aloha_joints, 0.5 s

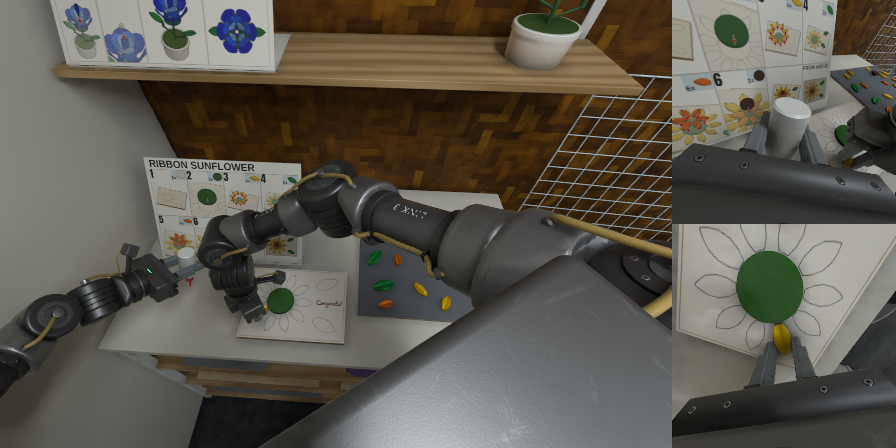R joints 67 -4 -108 63 -66 -13 65, 485 -6 31, 0 0 -100, -100 -5 0, 22. L joints 46 27 -64 67 -31 14 38, 634 76 135, 35 -84 -42, -92 -38 0, 36. Torso joints 865. Base. Head -29 51. Camera 117 -37 775, 54 -31 -78, -49 -87 0
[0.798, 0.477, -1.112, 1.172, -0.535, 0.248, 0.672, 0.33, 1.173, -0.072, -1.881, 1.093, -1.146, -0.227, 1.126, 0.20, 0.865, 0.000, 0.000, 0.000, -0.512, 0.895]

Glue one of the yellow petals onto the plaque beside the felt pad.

[0.797, 0.479, -1.112, 1.176, -0.535, 0.246, 0.672, 0.25, 1.165, -0.075, -1.885, 1.081, -1.138, -0.228, 1.117, 0.34, 0.865, 0.000, 0.000, 0.000, -0.509, 0.895]
